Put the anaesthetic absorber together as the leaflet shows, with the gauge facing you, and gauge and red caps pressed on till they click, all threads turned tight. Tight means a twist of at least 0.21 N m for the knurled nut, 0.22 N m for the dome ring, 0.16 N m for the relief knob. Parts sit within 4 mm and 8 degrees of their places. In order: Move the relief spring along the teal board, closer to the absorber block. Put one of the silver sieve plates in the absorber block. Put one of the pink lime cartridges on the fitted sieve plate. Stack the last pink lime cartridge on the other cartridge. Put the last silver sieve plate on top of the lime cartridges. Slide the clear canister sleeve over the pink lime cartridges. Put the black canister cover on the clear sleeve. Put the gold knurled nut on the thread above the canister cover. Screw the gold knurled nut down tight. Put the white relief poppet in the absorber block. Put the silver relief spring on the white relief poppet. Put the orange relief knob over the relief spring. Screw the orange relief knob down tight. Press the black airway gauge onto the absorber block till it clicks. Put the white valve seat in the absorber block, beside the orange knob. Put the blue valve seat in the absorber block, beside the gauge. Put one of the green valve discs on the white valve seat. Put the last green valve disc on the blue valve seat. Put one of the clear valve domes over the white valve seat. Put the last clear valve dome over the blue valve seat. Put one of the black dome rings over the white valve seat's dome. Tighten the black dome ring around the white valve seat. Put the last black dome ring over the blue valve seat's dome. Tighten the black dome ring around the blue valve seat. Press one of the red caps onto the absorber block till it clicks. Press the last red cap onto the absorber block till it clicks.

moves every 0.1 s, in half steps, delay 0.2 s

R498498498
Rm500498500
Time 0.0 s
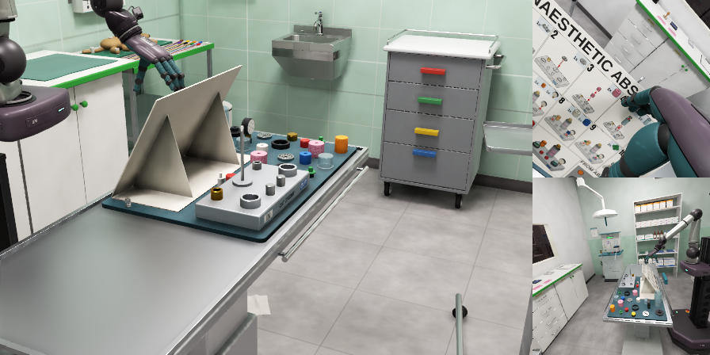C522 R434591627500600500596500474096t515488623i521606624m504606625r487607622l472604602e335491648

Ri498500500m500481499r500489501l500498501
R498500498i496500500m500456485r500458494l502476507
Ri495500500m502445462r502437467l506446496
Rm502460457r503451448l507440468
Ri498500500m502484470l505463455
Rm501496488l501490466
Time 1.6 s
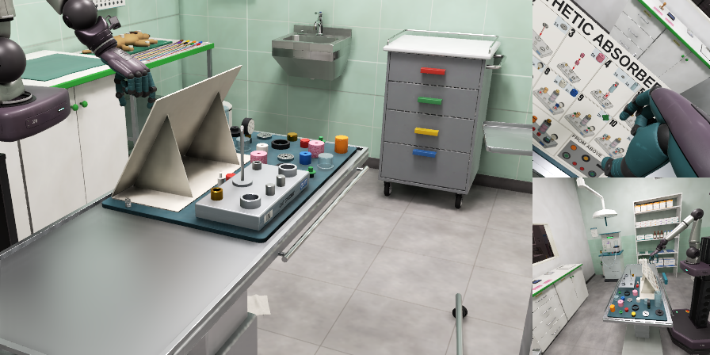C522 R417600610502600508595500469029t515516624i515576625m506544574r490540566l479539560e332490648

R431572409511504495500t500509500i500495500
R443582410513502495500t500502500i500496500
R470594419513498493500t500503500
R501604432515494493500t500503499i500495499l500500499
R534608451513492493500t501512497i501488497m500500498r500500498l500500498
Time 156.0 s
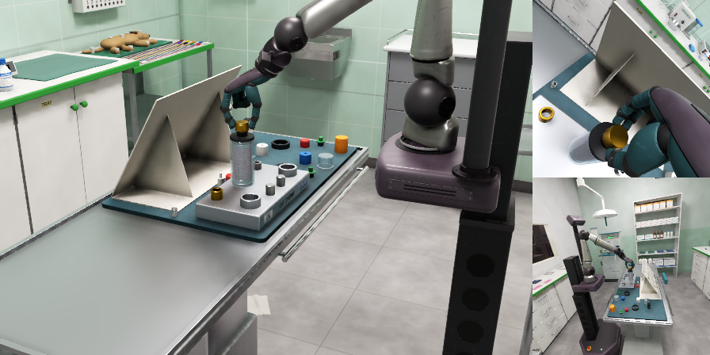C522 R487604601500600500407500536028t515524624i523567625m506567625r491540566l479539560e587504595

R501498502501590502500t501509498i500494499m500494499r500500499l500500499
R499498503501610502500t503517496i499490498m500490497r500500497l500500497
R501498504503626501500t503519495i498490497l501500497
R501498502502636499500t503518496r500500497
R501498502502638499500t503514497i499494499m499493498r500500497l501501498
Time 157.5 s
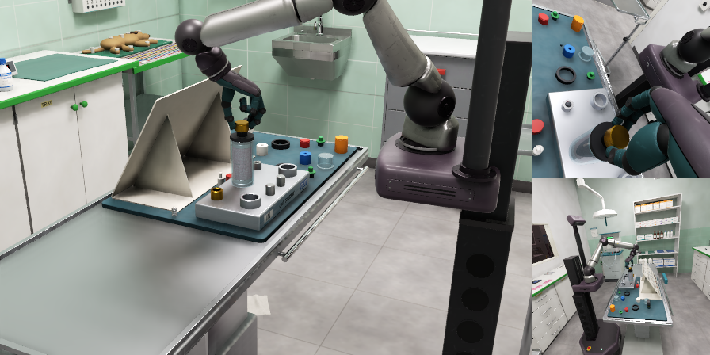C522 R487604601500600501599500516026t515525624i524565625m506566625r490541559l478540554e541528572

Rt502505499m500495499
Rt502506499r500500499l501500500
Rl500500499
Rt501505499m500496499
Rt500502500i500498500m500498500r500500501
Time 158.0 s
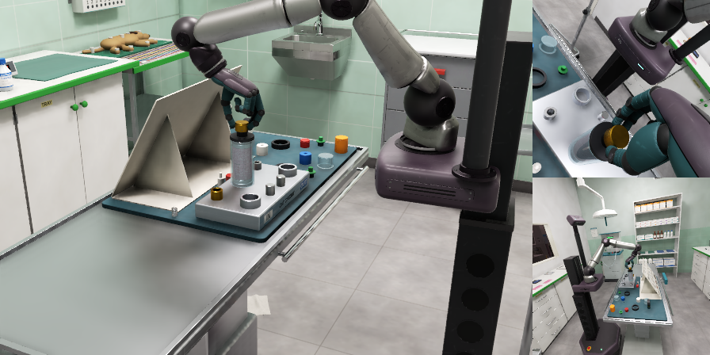C522 R487604601501600500600499497026t516525624i524565625m506566626r490541559l479540554e539529574

R501498502500496500500t500499500i500501500m500501500r500500501l500500501
R501500502501468502500t500497500i500502500m500502500
R501500502501430502500t500495500i500504500m500504500
R503498501500400500500t500497500i500504500
R503498501500384500500m500502499
R503498501500378500500i500502500m500503499r500500502l500500501
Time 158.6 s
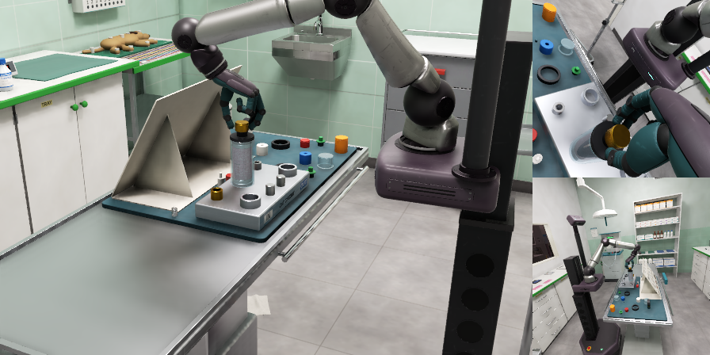C522 R486604601500600500593500536035t515521624i524570626m506570626r490541560l478540555e543527571

R503498501500376500500i500502500l500500502
R503498501502376499500m500501500l500500503
R503498501503376501500t500501500r500500502l500500502
R503498501503374501500l500500502
R504498499501374502500r500500502
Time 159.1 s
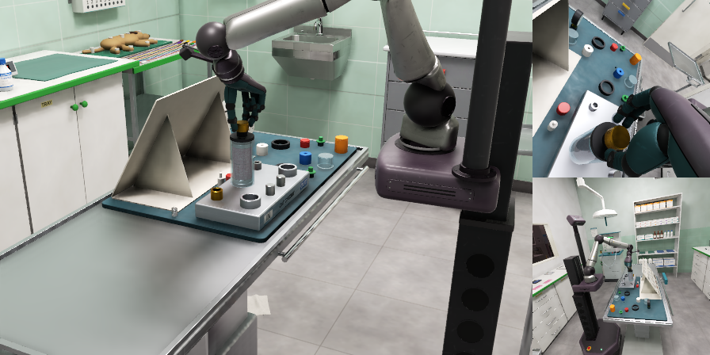C522 R486604601500600500539500592037t515521624i524572626m506573625r490541562l478540557e559516571

R504498499500376500500r500500502
R504500499500376500500l501499501
R504500499500376500500r500499501
R504500499501376502500r500499501
R504498499499386503500
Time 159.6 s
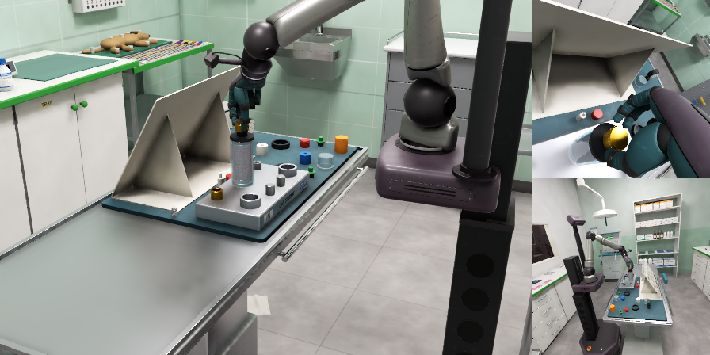C522 R486604601501600500444501583036t516521625i524572626m506572625r490541565l479539559e577506584

R504498499499400503500
R504498499498412501500
R501498502499434503500
R501496504499462503500
hold
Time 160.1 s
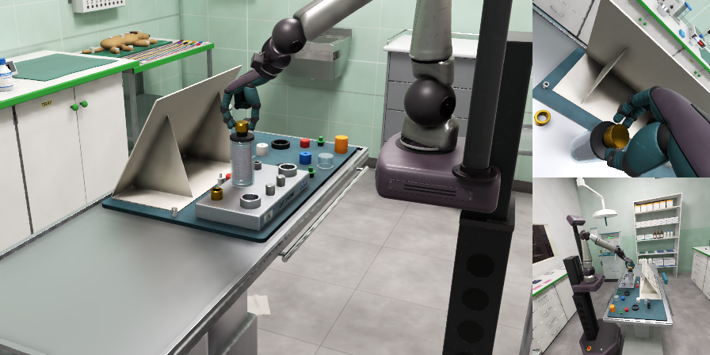C522 R486604600501600500405501532036t515521625i524572626m506572625r490540566l479539559e587504595

hold
hold
hold
Rt500505500i500494500m500495500
R504500502500504500500
R504500502500508500500t499502500m500495500
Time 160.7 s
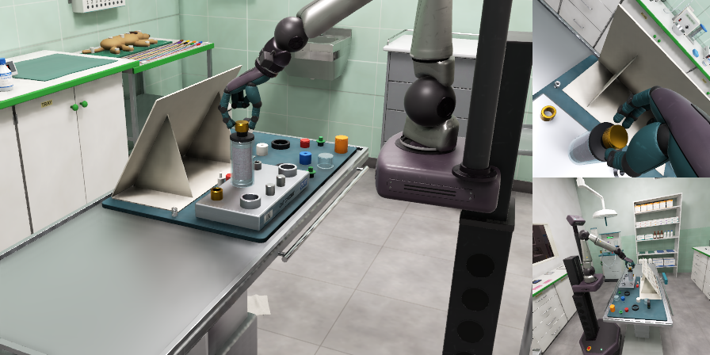C522 R486604601500600500404500528034t516522625i524571626m506571625r490540566l479539559e588504596

R503500501500514500500t500508498i499498499m500498499r500500499
R501500502500536500500t501515496i499495498m500496498r500500497l500500497
R501500502500562500500t501516496i499494498m500496498l501500497
R499498503501584502500t502516496i499493498m500494498r500500497
R499498503501604502500t503517495i499492498m500494497r500500497l501501498
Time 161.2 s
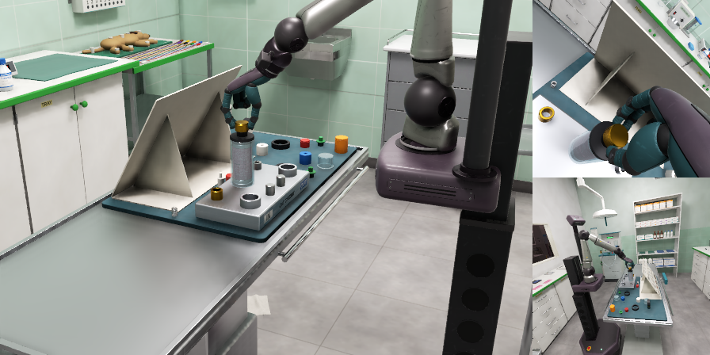C522 R487604600501600499411501545025t514527624i524567625m506567624r490540563l479539557e586504594

R499498503503622501500t503519494i499490497m500492497l500500498
R499498503503632501500t503519495i499491498r500500497l500500498e417532411
R501498504502638499500m500493498l500500498
R501498504502638499500t504519495r499500497l500501498
R502498503500640500500t505517495i499494498m500495498r499501498l500501498
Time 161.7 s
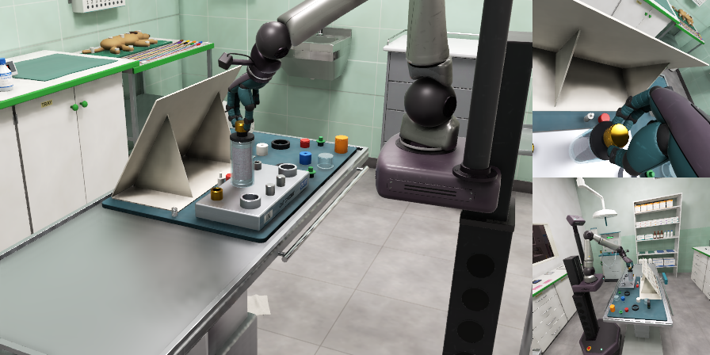C522 R487604600500600500465500594024t513526624i524565625m506565624r491540560l479539554e573508580

R502498503500638500500t505515497i499495499m500496499l500501498
R502498503499638498500t505513497i499496499m500497499r500501499
R501498502499638498500t505512497i499497499r500501499l500501499
R501498504499640498500t505510498m500498499r500501499
R502498503499640498500t505509498r500501499
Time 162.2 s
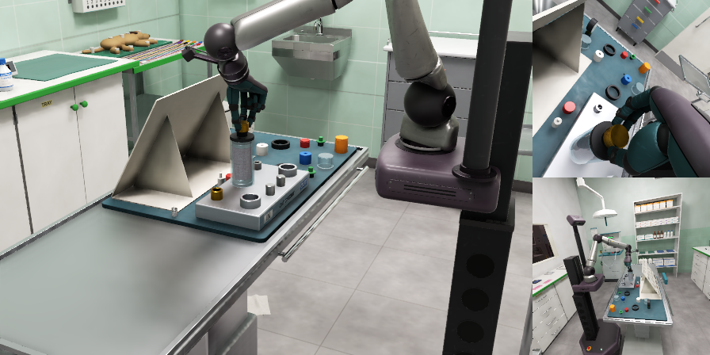C522 R487604600499600500560500580025t513526624i524565625m506566625r490541557l478541552e552521570

R502498503499632498500m500497499r500502499
R502498503499594498500t504511498i499495499m500495499
Rt504513497m500494498
Ri499494499
Rt503512497
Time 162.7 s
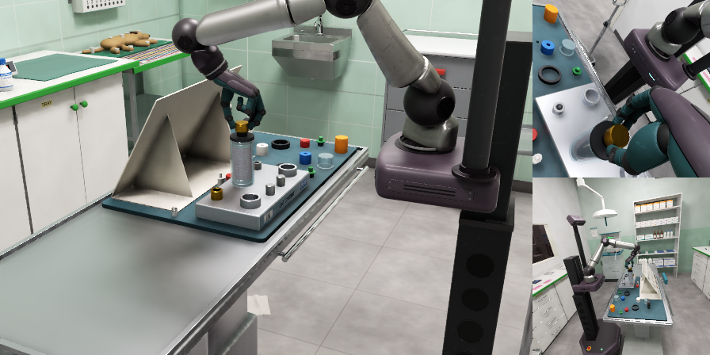C522 R486604601500600501600500505025t515527624i524566625m506567625r490543556l478542551e540529573

R502498503498502501500t503511497m500495498
Rt502510498i499495499
Rt502509498m500496499
Rt501505499i500498499m500498499
R502498503498498501500t501500500i500499500m500499500
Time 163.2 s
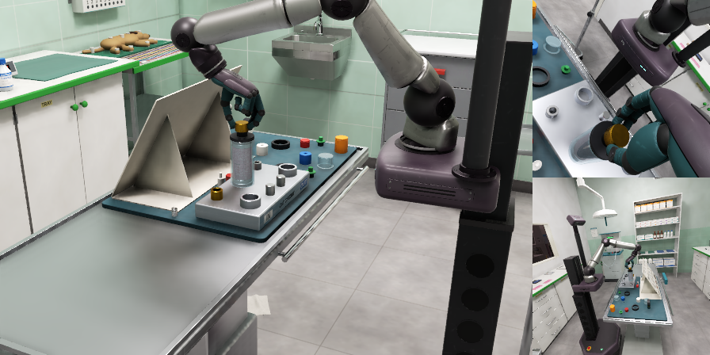C522 R487604601500600500600500500025t516527624i523566626m506567625r490543556l478542551e539529573

R502498503498472501500t500498500i500502500m500502500
R504500502500430500500t500496500i500504500m500504500
R503500501500390500500
R503498498500370500500i500504500r500499501l500500501
R502496499500360500500r500498504l501498503
R503496501500358500500t500499500r500499503l501498505
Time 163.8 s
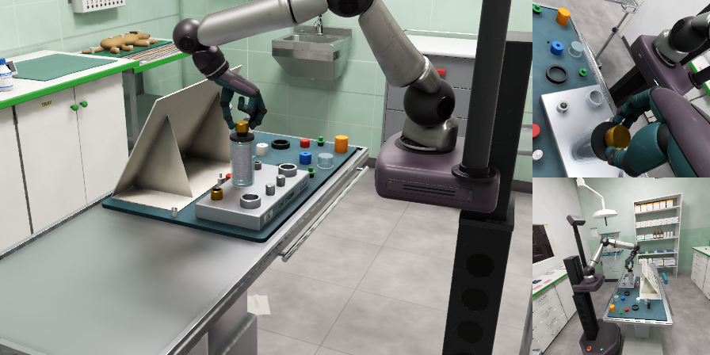C522 R487605601500600500592500540033t515523624i524570625m506571625r490543556l478542551e546525570

R503498501502358499500m500501500r500499506l500499503
R503498501503358501500l500500502
R502500499503358501500r500500503l500500502
R502500499501358502500r500500502
R503500498500358500500r500500502l500500502
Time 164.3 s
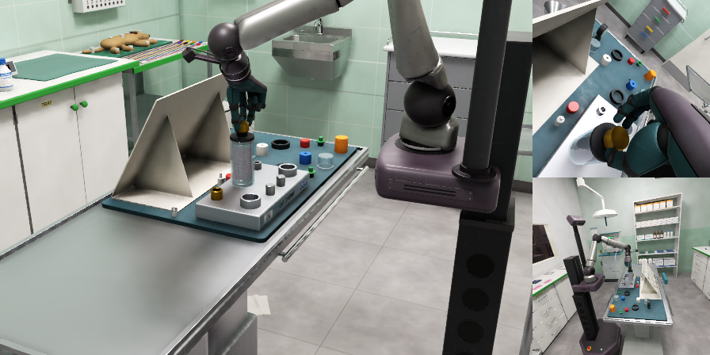C522 R486604601500600500504500600036t515521624i524572626m506572625r490541563l478540556e567512575

R503498498500358500500
R504498499501368502500t499501500r500499501
R504498499499388503500l501500501
R504498499499408503500
R503498501499420503500
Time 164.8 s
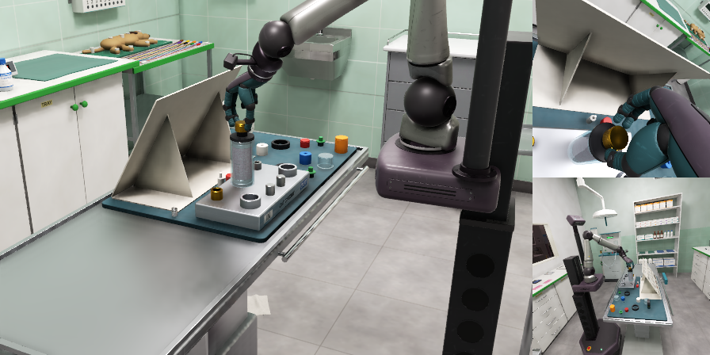C522 R486605601501600500425501566036t515521624i524572626m506572625r490540565l478540558e584504592

R501496502499442503500l500499501
Rr500500501
hold
hold
hold
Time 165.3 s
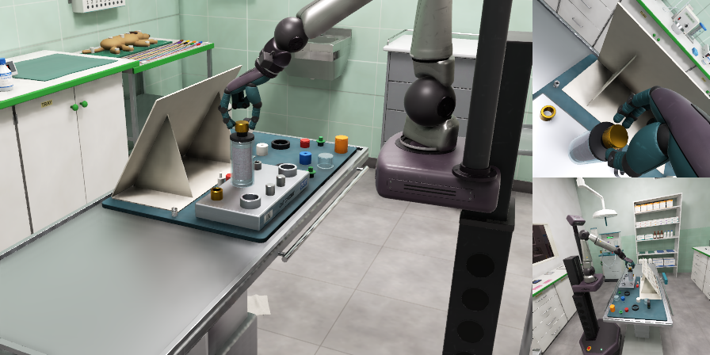C522 R486604601500600500404500527036t515522624i524572626m506572625r490540566l479539560e587503596

hold
R504500502500502500500t500505500i500494500m500495500
R504500502500504500500
R503500501500508500500t500501500i500494500m500495500
R501498502500514500500t500501500i500499500m501500500
R501500502500536500500t501515496i499493498m500495498r500500498l500501499
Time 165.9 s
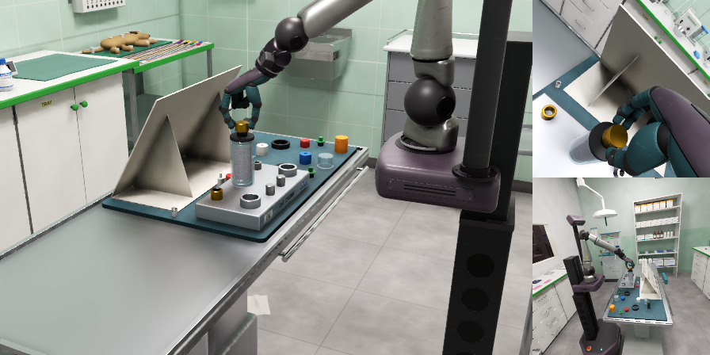C522 R487604601500600500404500527029t515524625i524567626m506568625r490540566l479539560e588503596

R503500501500560500500t503529490i498487495m499489495r500500497l501500497
R501498502501580502500t505536486i498482494m499485494l501500497
R499498503501600502500t505533487i498483494r500500497l501501497
R499498503501614502500t506532488i497482494r500500497l501500497
R499498503502624499500t506531489i497484495m500488496r500500497l500500498
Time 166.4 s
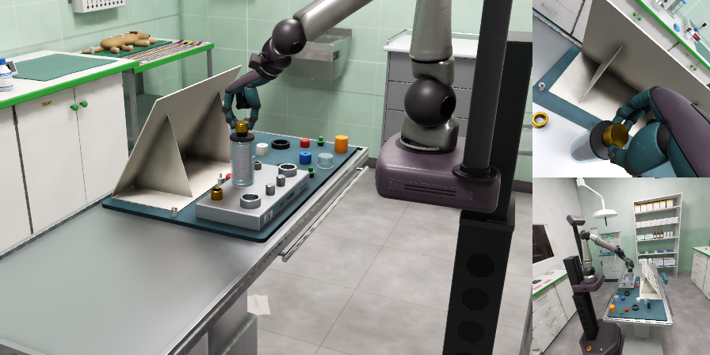C522 R487605601500600500424501565023t513527624i525565625m506565624r490540563l479539556e583504591

R499498503502628499500t507527491i497486496m500490497r500500497l500500498
R499498503502628499500t507524493i498489497m500493497r500500497l500500498
R499498503500628500500t507519495i498492498m500495498l500501498
R499498503500628500500t506515496i499494498m500497498r499501498l500501498
R499498503500628500500t506512497i499495498m500498499
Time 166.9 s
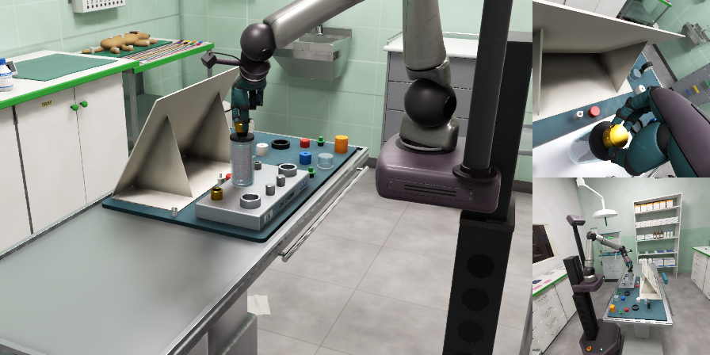C522 R487604601500600500496500600024t513526624i524565625m506565625r491540559l479540553e567511576

R499500503499628498500t505511497l500501499
R501498504499624498500t505514497i498493498m500496499r500502499
R502498503499608498500t505520494i498490497m500492497
R502498503497590499500t505525492i498488496m499489496
R502498503497570499500t506526492i498487496r500501499
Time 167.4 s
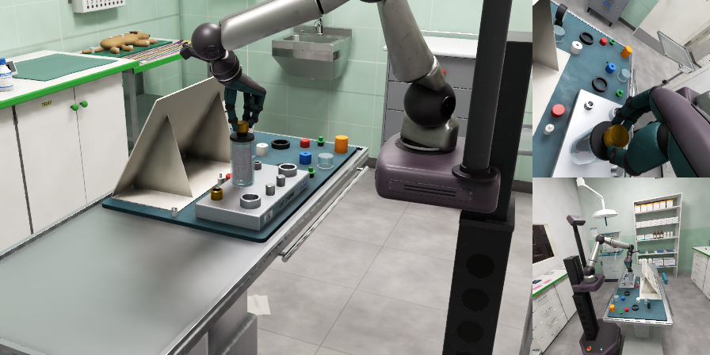C522 R487604600500600501577500564025t514526624i524565625m506566625r490542557l478541551e548523570

R502498503498558501500m500489496l500501500
R502498503498548501500
R502498503498542501500t505524492
R502498503497538499500t505522493i498488496m500491496
R502498503497534499500t505520494i499489497m500491497
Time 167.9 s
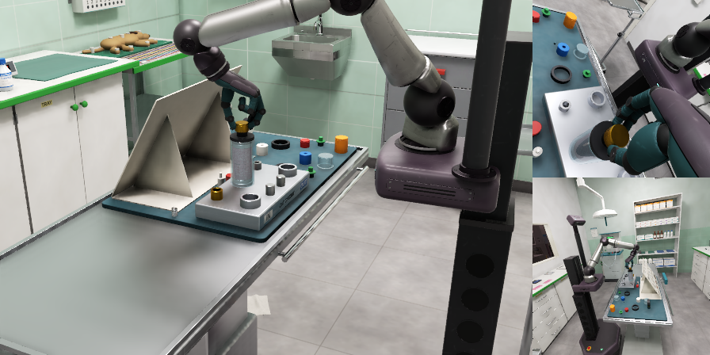C522 R487605600500600501597500522024t514527624i524565625m506566625r490543556l478542551e542527572

R502498503498524501500t505519495i499490497m500492497
Rt505518495
Rt505517496i498491498
Rt505516496m499493497
Ri498492498
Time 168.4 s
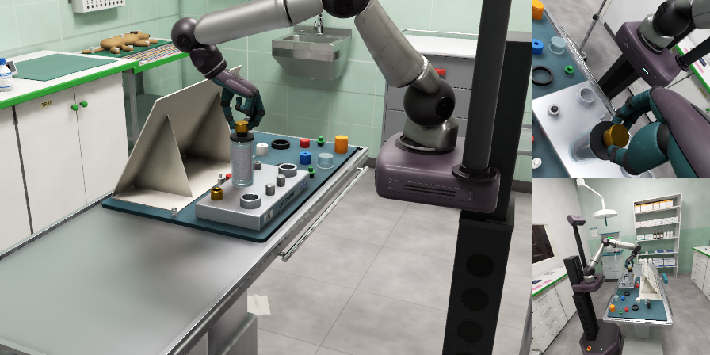C522 R487604600500600500600500504024t514527624i524565625m507566625r490543556l478542551e540528574

Rt505514497m500494498
Rt503507499i499496499m500497499
Rt500499500i501500500m501500500
R501498502500498500500t500498500i500502500m500502500
R501498502500496500500t500496500i500504500m500504500
R501500502500480500500t501495500i499507500m500506500r500499502l500499502
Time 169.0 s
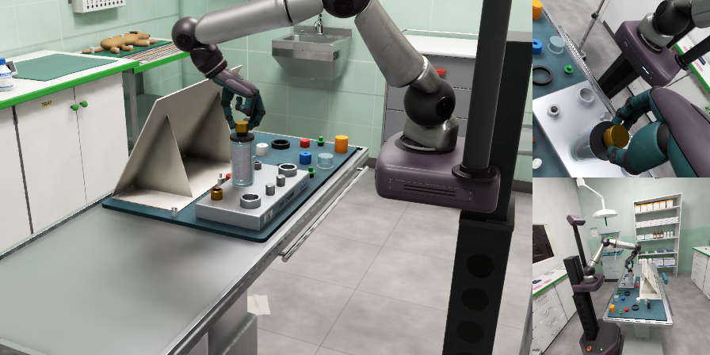C522 R487604601500600500600500504028t513525624i525566626m506568625r490543556l478542551e540528574

R503500501500456500500t501497500m500505500r500499504l500499503
R504500499500434500500t501499500i500503500m500502500r500497505l501498505
R504498499500422500500m500499500r500499506l500499503
R503496501500436500500i500499500m500499500
R503498501500460500500r500501503l500500502
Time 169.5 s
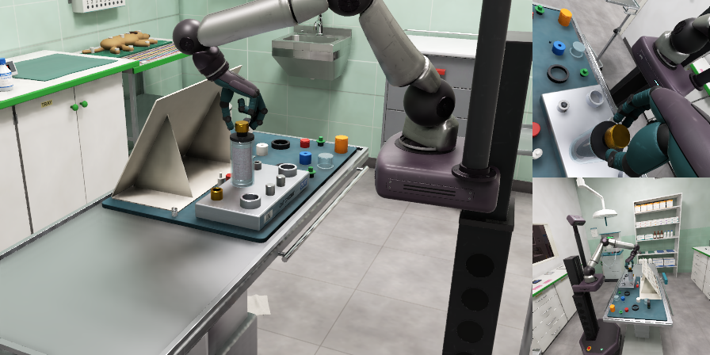C522 R487605601500600500594500535037t514521624i524573626m506573625r490540562l478540556e544526572

Rr500500502
Rr500500502
Rl501500501
hold
Rt501505500i500494500m500495500l501499502
hold
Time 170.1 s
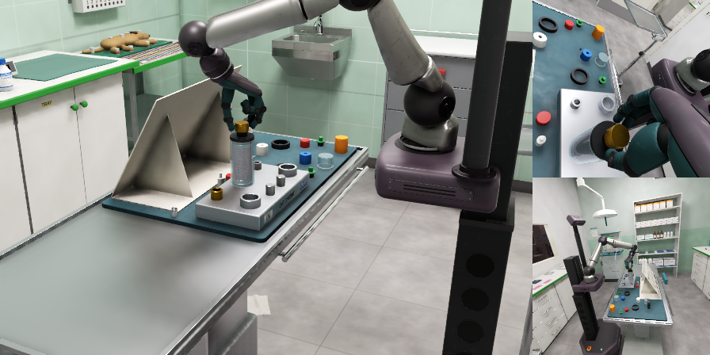C522 R486605601500600500586500551036t514521624i524572626m506572625r490541566l479540558e546524571

Rt500505500i500494500m500495500
Rt500505500i500494500m500495500
Rt500502500i500498500m500499500
Rt502518495i498491497m500492497r500500498l500500498
Rt504534486i497483493m499485493r500500497
Rt505542480i497478491m499481491l501500497
R504498502500502500500t505540481r500500497
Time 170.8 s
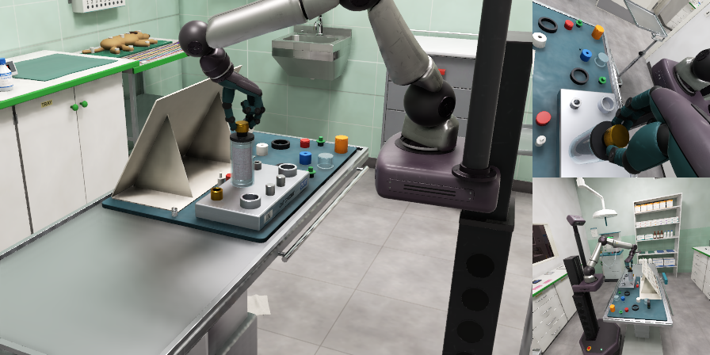C522 R486605601500600500586500551024t515527624i524565626m506566625r490541564l479539558e546524571

R504496502500512500500t505540481i496477491m500480491r500500497l501500497
R504496502500520500500r500500497
R504498502500526500500t505540480r500500497l500500498
R504498499500530500500r500500497l500500498
R506498498500530500500
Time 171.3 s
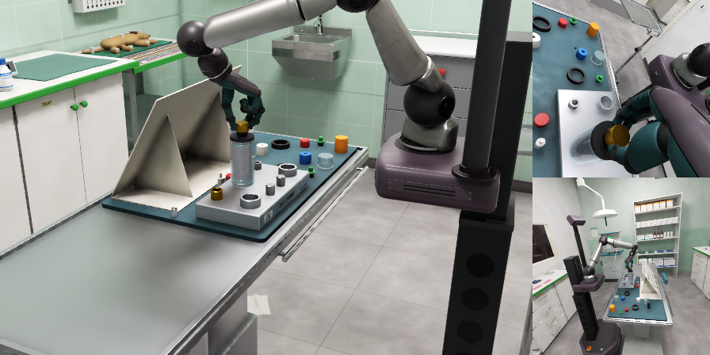C522 R486605601500600500590500543023t513528624i523564625m506566625r490540560l479539554e545525571

R506498498500530500500
R503498498498530501500t508541480r499501498l500501499
R503498498498530501500
R503498498498530501500
R503498498500530500500r500501499l500501499
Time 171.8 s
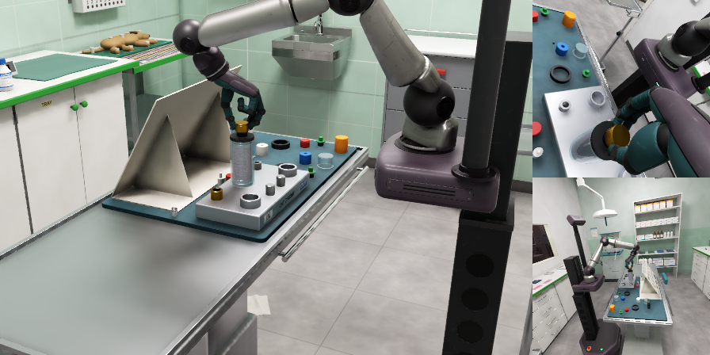C522 R486605601500600500597500523023t514528624i523564625m506566625r490541557l479540552e542527572

R503498498500532500500
R503498498500530500500
Rr500502499l500501500
hold
R503498498498504501500
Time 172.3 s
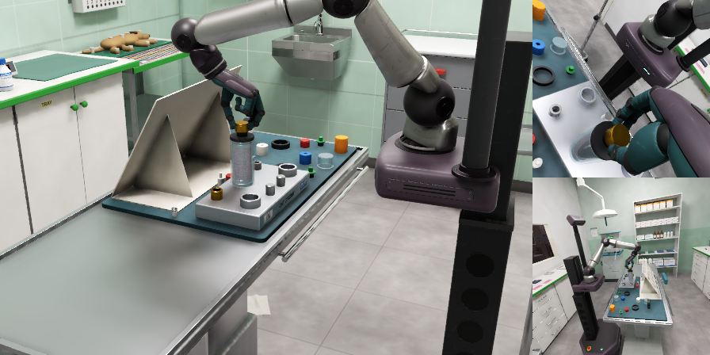C522 R486605601500600501600500503023t513528624i523564625m506566625r490542556l478541551e540528574

hold
hold
Rt506530488i498484494m499485494
R503498498498498501500t502509498i500495499m500495499
Rt500499500i500501500m500501500
R503498498500492500500t500497500i499504500m500503500
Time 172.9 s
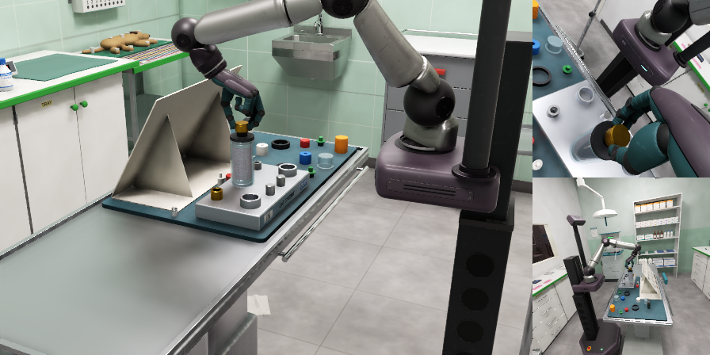C522 R487605601500600500600500502024t513527624i524565626m506567625r490543556l478542551e540528574

R502498499500464500500t500495500i499505500m500505500
R503498501500432500500t501494500i499507500m500507500r500499502l500500503
R502498503500410500500t501496500m500503500r500498506l501498505
R502498503500404500500t501499500i500502500r500498504l501498506
R502498503500430500500r500498506
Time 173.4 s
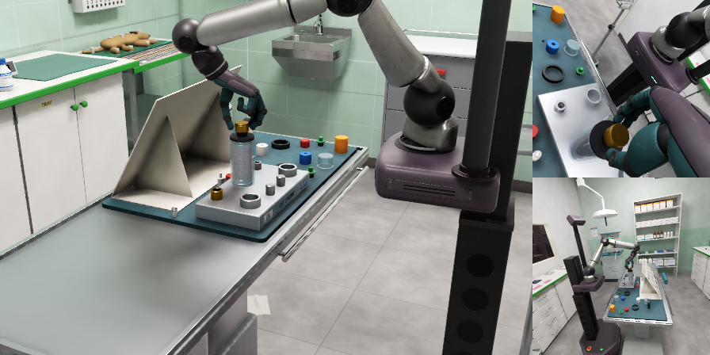C522 R487605600500600500595500532038t514520624i523573626m506574625r490542558l478541554e543526572

Rt501501500m500499500r500499505
R501498502500486500500l500500502
Rr500500502
R503498501
Rr500500501l500499501
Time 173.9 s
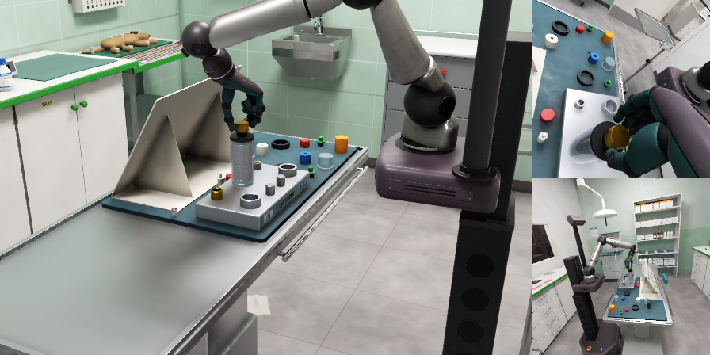C522 R486604601500600500580500560037t515521624i523573626m506572625r490540566l478540559e548523571

Rt500505500i500494500m500495500
hold
Ri500494500m500495500
Rt500499500i500494500m500495500l501500500
Ri500494500m500500499
Rt501508498i500496498m500496498
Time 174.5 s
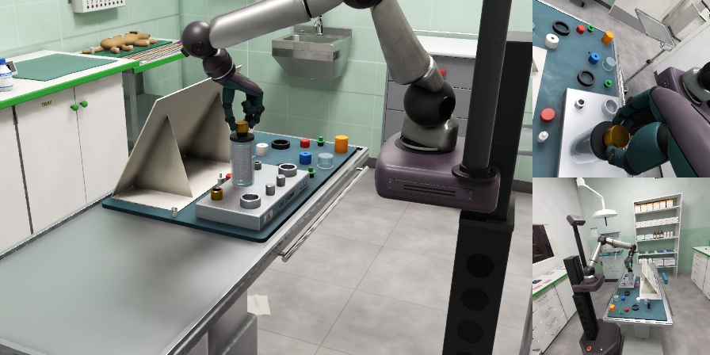C522 R486604601500600500580500560028t515524624i523566626m506567626r490540566l478539560e548523571

Rt502525493i499488496m500489496r500500497l500500498
Rt503531489i498485494m499485494
R503498501500506500500t503529490r500500497l501500497
R503498501500514500500i497484494m499485494r500500497
R503498501500522500500t503529490r500500497l501501497
R504498499500528500500t504531488i497483494m500484494r500500497
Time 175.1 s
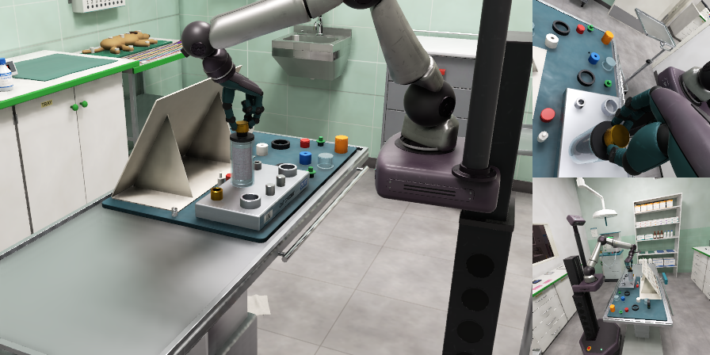C522 R486605601500600500582500557023t514527624i524564625m506566625r490540563l479539557e547523571

R504498499500530500500t505535485i497482493m500482492r500500497l500500498
R506498498500530500500t507538483i496480492m500480491r500500497l500500498
R505498497500530500500t508540481i496479491m499479490l500500498
R505498497500530500500t510540481r499501498l500501498
R505498497500532500500i496480492
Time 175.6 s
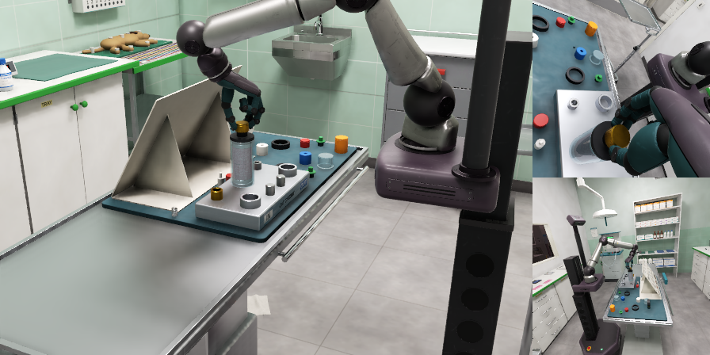C522 R486605601500600500591500541023t511527624i524563625m508566625r491540558l479540553e544525571

R505498497500532500500
R503498498498532501500t511540481r500501499l500501499
R503498498498530501500
R503498498498526501500
Rt512540481i497479492r500502499
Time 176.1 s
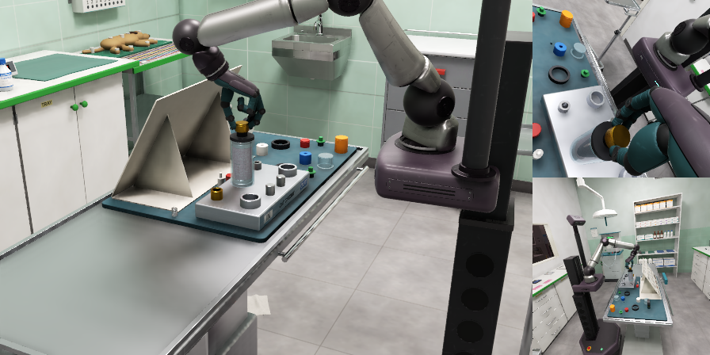C522 R486604601500600500598500519023t511528624i523563625m507566625r490541556l478541551e541527573

hold
R504498495
hold
Rt514540481m498478490
Rt511531488i496484494m498483493
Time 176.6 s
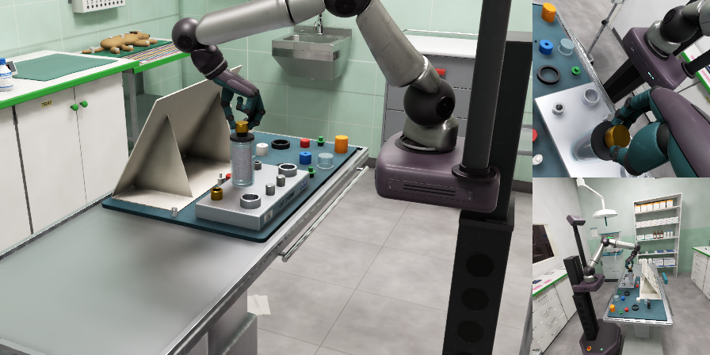C522 R486604601500600500599500512022t511528624i525563625m507567625r490543556l478542551e541527573

Rt504511497i499495498m499494498
Rt499499500i500501500m500501500
R502498496499500498500t500497500i500503500m501503500
R503498498500494500500t500495500i500504500m501505500
R503500501500472500500t502493500i499507500m500507500r500498504l500500503
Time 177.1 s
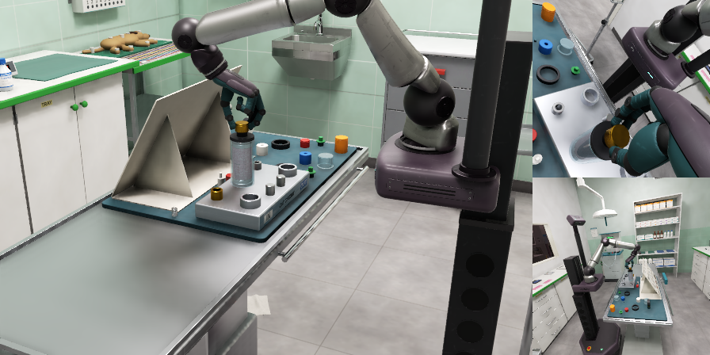C522 R486604600500600500599500512027t511525624i526566626m507569625r490543556l478542551e541527573

R504500502500446500500t503496500i499507499m499503500l500499503
R503498505500428500500i498504500m499500500r500498507l501498506
R502496503500424500500t502501500i499500500r500500504
R502498503500444500500r500500502l500500503
Rr500500502l500500502
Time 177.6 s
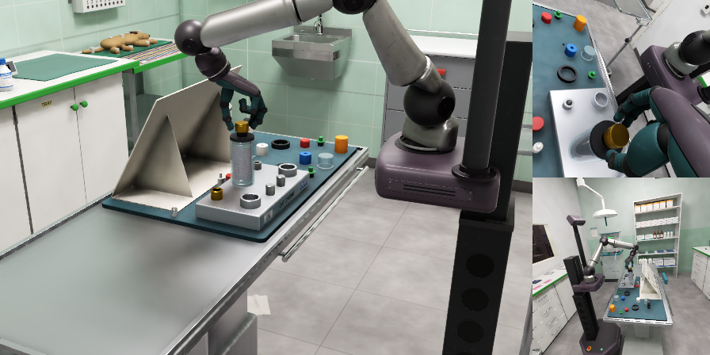C522 R487604600500600500586500551037t514521624i524573625m507573625r490541563l479539557e545525571

hold
Rr500500502
Rr500500502l500500501
hold
Rt500504500i500495500m500495500
hold
